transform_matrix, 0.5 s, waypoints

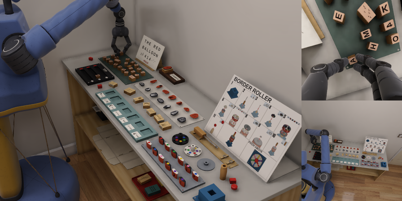R 697 356 31, 0 -1 -100, -97 24 0, 15, tips 0 -20 176, 15 20 178, -15 15 176. Base. Camera 147 -1937 1065, 27 81 -52, 95 -32 0
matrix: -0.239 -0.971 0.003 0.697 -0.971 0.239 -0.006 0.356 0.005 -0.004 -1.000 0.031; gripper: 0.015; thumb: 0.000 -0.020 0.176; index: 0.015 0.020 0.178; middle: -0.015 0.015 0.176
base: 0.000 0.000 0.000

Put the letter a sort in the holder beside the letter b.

matrix: -0.239 -0.971 0.003 0.697 -0.971 0.239 -0.006 0.356 0.005 -0.004 -1.000 0.047; gripper: 0.000; thumb: 0.000 -0.014 0.174; index: 0.015 0.011 0.175
